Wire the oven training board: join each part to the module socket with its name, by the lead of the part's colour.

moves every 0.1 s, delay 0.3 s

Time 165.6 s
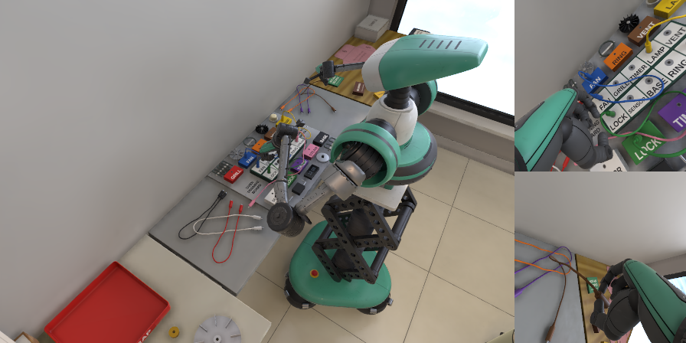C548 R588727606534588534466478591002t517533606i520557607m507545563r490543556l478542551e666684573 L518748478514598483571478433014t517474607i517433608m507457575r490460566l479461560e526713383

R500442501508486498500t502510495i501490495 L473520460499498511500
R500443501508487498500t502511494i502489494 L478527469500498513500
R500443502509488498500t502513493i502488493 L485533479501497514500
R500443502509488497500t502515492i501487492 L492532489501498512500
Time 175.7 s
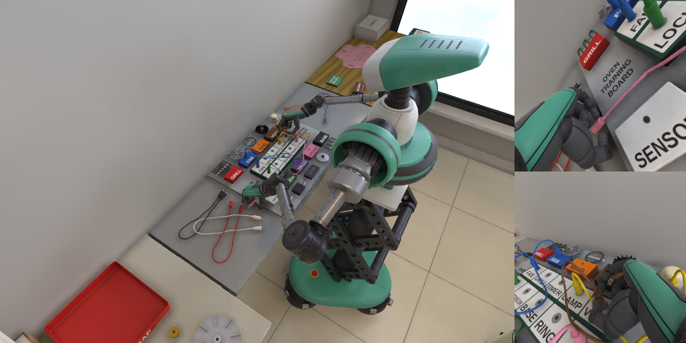C548 R538766543471567432405491531002t520533607i523556608m507545563r490544556l478542550e657720559 L497776450485597483577500436014t517474607i517433608m507457575r490460566l479461560e535700362

R499502505512501496500 L499500501t501495500i501505500
R499502505510501497500 Li501505500
R499504503 Li500504500
R499505502 Lt500498500
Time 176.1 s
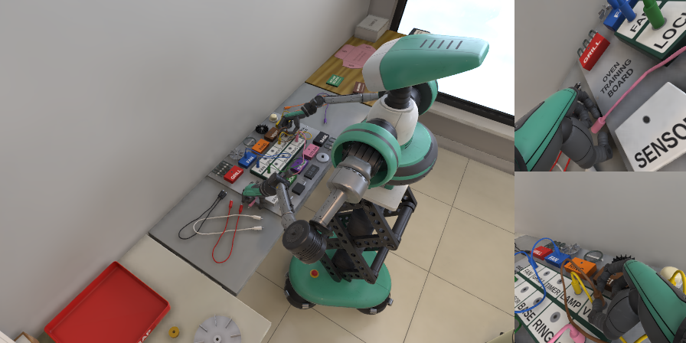C548 R538766544472571435405492532002t520533607i523556608m507545563r490544556l478542550e657719559 L497776450485597483577500436012t517473607i517434608m507457575r490460566l479461560e535700362

R499506502 Li500504500
Lt500497500i501506500
Lt500497500
Lt500500499i500501499
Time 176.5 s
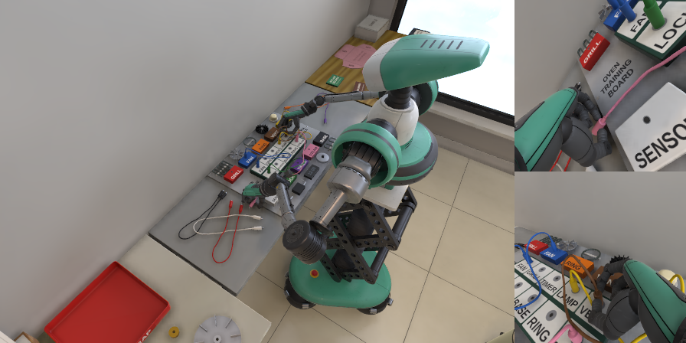C548 R538766544473575440406492532003t521533608i523556608m507545563r490544556l478542550e657717561 L497776450485597483577500436005t518468607i518439608m507457575r490460566l479461560e535701362

Lt501497497i501504497m500500499r500500499l500500499
Lt501492496i502508495m500500497r500500497l500500497
Lt501489495i502510494
Lt501490495m500500497r500500497l501500497
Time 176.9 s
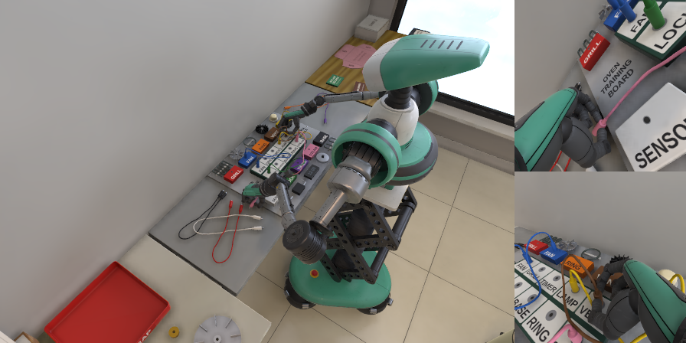C548 R538766544473575440406492532003t521533607i523556608m507545563r490544556l478542550e657717561 L497776450485597483577500436003t518468607i518442608m507457574r490460566l479461560e535701362

L499500501t501489494i502511494m500500497r500500497
L499497501t501491495i502509495m500500497l501499498
L499494501t500495498i500506497m500500497r499500497l500500498
Lt500494497i498507496m500500497l500500498
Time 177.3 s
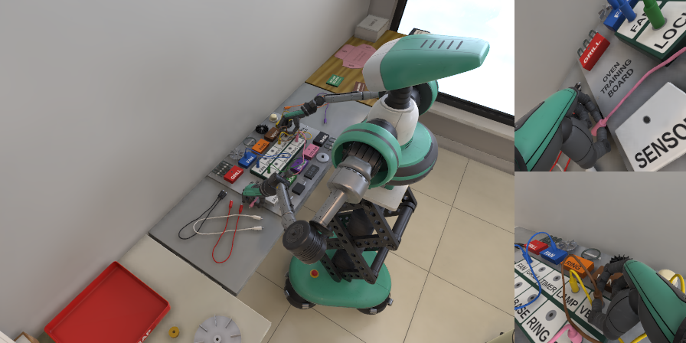C548 R538766544473575440406492532003t521533607i523556608m507545563r490544556l478542550e657717561 L497776450485597483577500436002t518466606i519443608m507457571r491460562l479460556e535701362

L499498501t501494497m500500497r500499497l500500498
Li501508496m500500497l500499498
Lm500500497r500499498
hold
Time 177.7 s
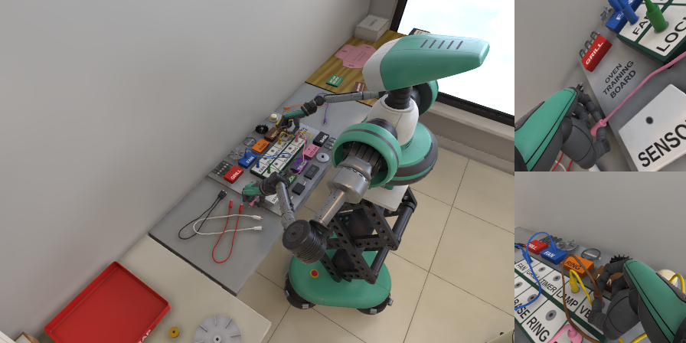C548 R538766545473575440406492532003t521533607i523556608m507545563r490544556l478542550e657717561 L497774450485597483577500436002t518466606i518443608m507457566r490460559l479460553e534699362

Lm500499499r499499499l500499499
hold
L498500502
Lm500499499r500498499
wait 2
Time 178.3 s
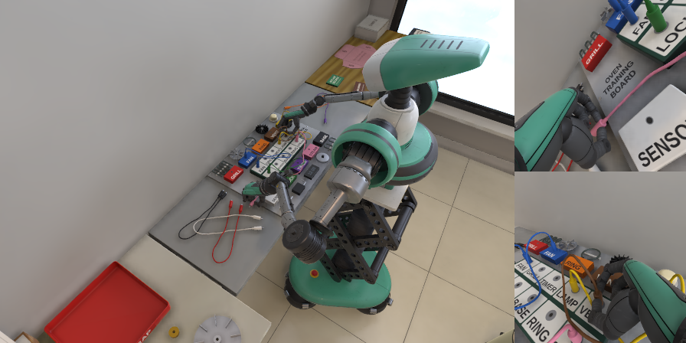C548 R538766545473575440406492532003t521533607i523556608m507545563r490544556l478542550e657717561 L497774450485597483577500436002t518466606i518443608m507456563r490458556l478458551e534700362

R499503502
R499502502501500499500t498510494i497492495m500500503r500499502l500499501
R500502501506500497500t497503497i496500498m500499506r500498506l501499503
R500502499511500494500t497499499i496506499m500498508r500496507l501498507
R501501498515500493500t497498500i499507500m500499508r500498507l501499505 L499500500
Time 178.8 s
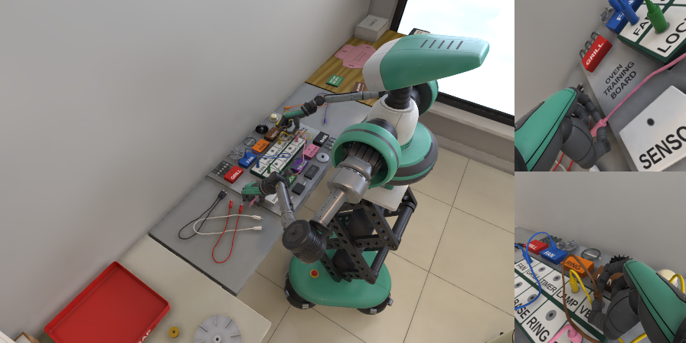C548 R538766545473575440405492532003t520533607i522556608m507545563r490543556l478542551e657717561 L497774450485597483577500436002t518466606i518443608m507455562r490457556l478458551e534700362

R500499497515501493500t497497500i498506501r500499505
R500493497515501493500t499498500i499502501r500500502l500500502
R500489496515501492500r500500501
R500484498515501492500t501500500i500499500l500500502
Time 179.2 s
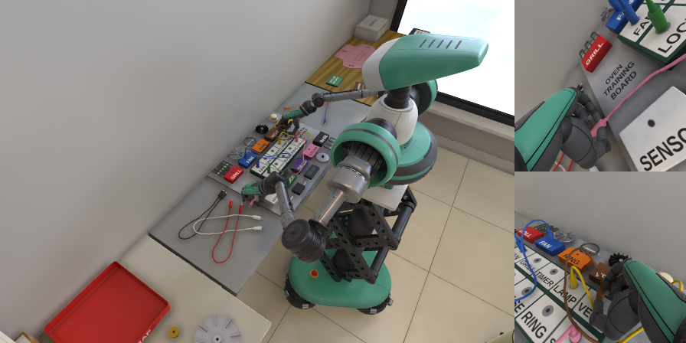C548 R539767545481587454405495531007t517531607i518563608m507543573r490540565l479540557e655715563 L497774451486597482577500436002t518466606i518443608m507455562r490457556l478458551e534700362

R500483499514501493500
R500487500511500494500e489496504
R500495500508500496500t500501500l500499501e491498503
hold
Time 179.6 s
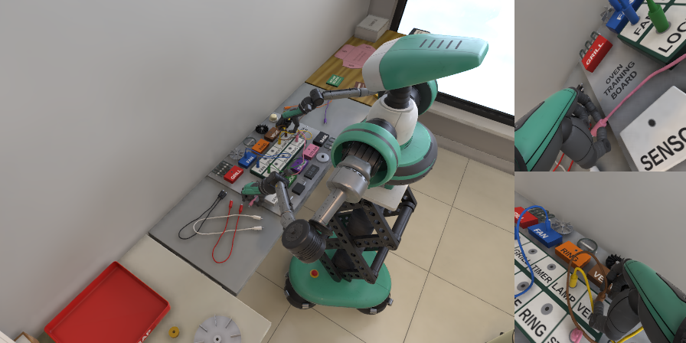C548 R539763545489595471405499532008t517530606i518564608m507543574r490540566l478540559e653715564 L497774450486597482577500436002t518466606i518443608m507455562r490457556l478458551e534700362

R500500500502500499500
hold
hold
hold
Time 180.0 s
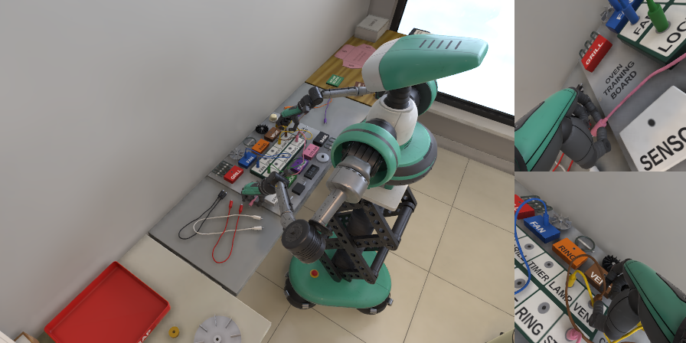C548 R539761545493598480405500532007t518531606i518563608m507543574r490540566l478539560e649714565 L497774450486597482577500436002t518466606i518443608m507455562r490457556l478458551e534700362

R499501500503500499500i500499500
R498501500507500498500t500503499i501496498m499500499r500501499l501500499
R498501499510500497500t500502500i500497500m499500501r500501500l501500500
R499501498510500497500t500504500i501495500r500500501
R500503499507500498500r500500501
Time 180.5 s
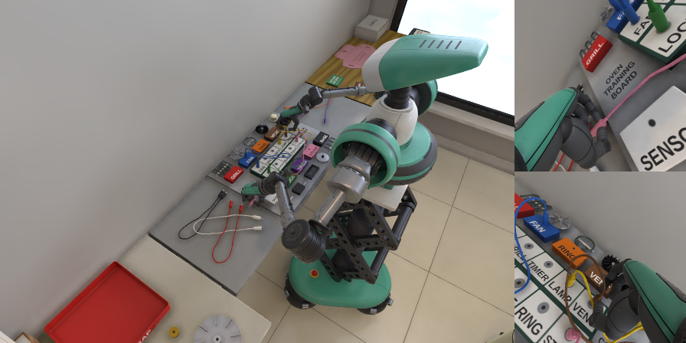C548 R539761545495598483405500532007t518531606i518563608m507543574r490540566l478539560e648715565 L497774451486597482577500436002t518466606i518443608m507455562r490457556l478458551e534700362

R501505499t500503500i500497500
R502505500t500499499i500498499
R503505500t501503497i501495497m500500498r500500498l500501498
R502506500i501494497m500500497r500500497l500500497
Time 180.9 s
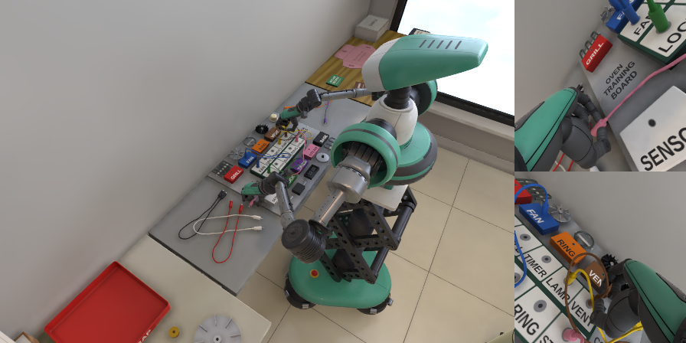C548 R539762545498600494405500532001t518535606i519558608m506543574r490540566l479539560e645716564 L497774450486597482577500436002t518466606i518443608m507455562r490457556l478458551e534700362

R501509500t500502499i500497499m500500497r500500497
R501511500t500502500i500498500m500500497r500500497l500500498
R501513500t500503500i500497500l500501498
Rt500503500m500500497r500501498
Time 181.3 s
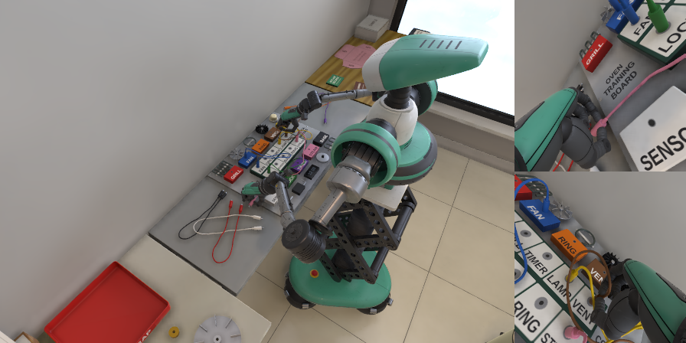C548 R539763545498600495405500532000t518536604i519555606m506543572r490540564l479539558e646716563 L497774450485597483577500436002t518466606i518443608m507455562r490457556l478458551e534700362

R501509501t500504499i500495499r500501498l500501498
hold
Rt501505499i501494498m500501498r500501498l500501498
Rr500501498
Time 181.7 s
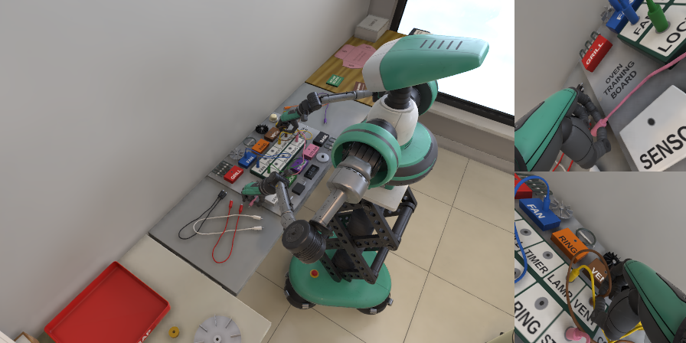C548 R539765545497600495405499532000t518536604i519556606m506543569r490541561l479540556e646717563 L497774450485597483577500436002t518466606i518443608m507455562r490457556l478458551e534700362

R502507500t501504500i501495499r500500499 L501494504
R502503500t500498503i500503501m500500502r500500502l501499502 L503483508500499499500
R502500502t499491503i498511502r500499505l500499503 L506469514500496496500
R503499504t499489503i498513502m500498505r500499503l501497504 L510458518500490492500
R503494507t500494502i499506501m500498505r500500502l501498503 L515453522500486489500t500493497
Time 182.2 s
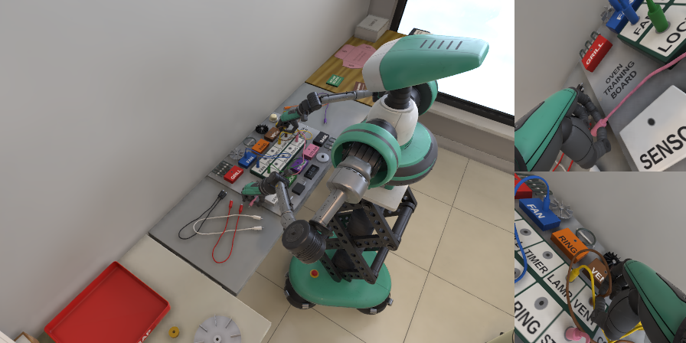C548 R539764545497600495405499532000t518536604i519556606m506544566r490542559l478541553e646717563 L497773451486597483577500436002t518466606i518443608m507455562r490457556l478458551e534700362

R503486509t499494501i499505500m500500505r500500502l500499502 L519453524500484488500i502509495
R504476514t499495500i499504500 L522462525501484489500t500491496i502510495e487527535
R506467519500499500500r500500502l500501501 L525474526503484490500t500490495i502511494
R506462521500494500500 L531485529504485490500
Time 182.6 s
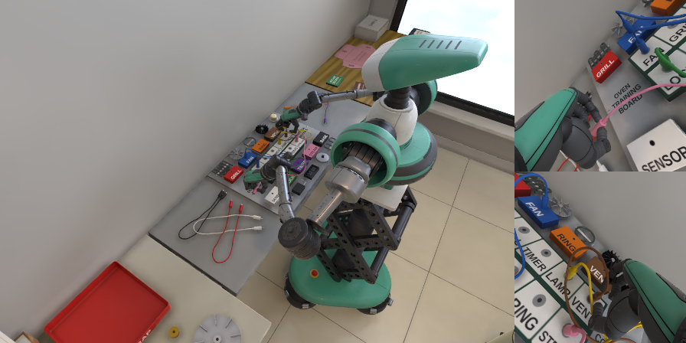C548 R540763547498600494405500532011t517528607i517567608m506542572r490541563l479538558e647715564 L503756458499598482585491448002t518466606i518443608m507455562r490457556l478458551e530706370

R507463519501488501500r500500502l500501501 L536489533505486491500i502511493
R506472515502483502500l500500501 L538491536507488493500
R505484508502481502500 L539491539509490494500
R503494503502480502500 L539493540510493495500
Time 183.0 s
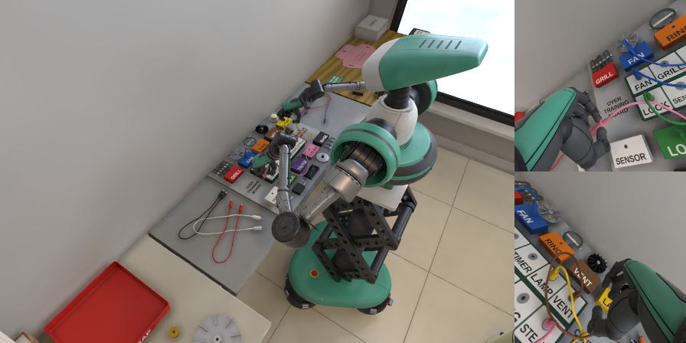C548 R543750554498600495404500527019t516523607i517571608m506543574r490541565l479539559e651707569 L515747469517598488592480466002t518466606i518443608m507455562r490457556l478458551e528717385

R503499501502480503500 L538495541511496497500
R503501501502480503500 L537497541512498498500e509516533
R505503501502480503500 L537498542513500498500e510513530
R505503502502480504500 L536499543514502498500
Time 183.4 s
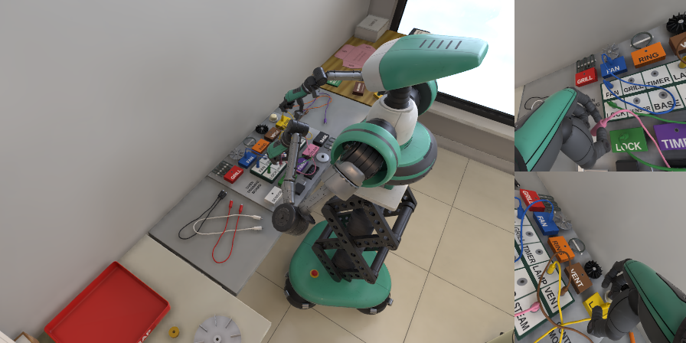C548 R544744557496600497400496500019t516523607i517571608m506543574r490541566l479539560e654702571 L531743485525597503594476475002t518466606i518443608m507455562r490457556l478458551e531728402

R506503505503480504500 L535500543515504499500
R507503506503480504500 L534501543516505499500
R507503507503480505500 L533502542517507500500
R508504509503480505500 L530505538518509500500e510506505
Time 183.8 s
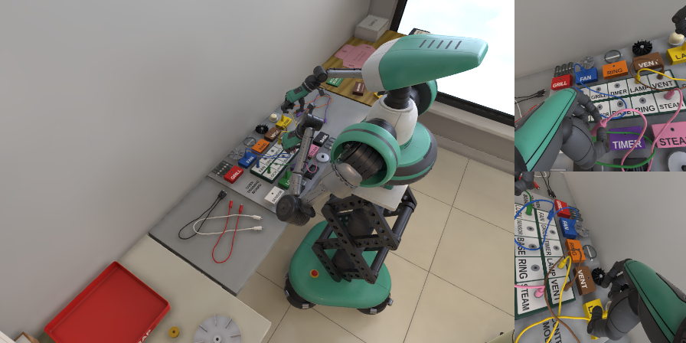C548 R546745558493600498403493476019t516523607i517571608m506543574r490541566l479539560e656701571 L544742500528595517593478472002t518466606i518443608m507455562r490457556l478458551e535731411

R509505512503481505500 L525509533518510500500
R510505514504481505500 L518514527518510499500
R510506516504480506500 L513520521518511499500
R511506519504480506500 L509526514518512499500
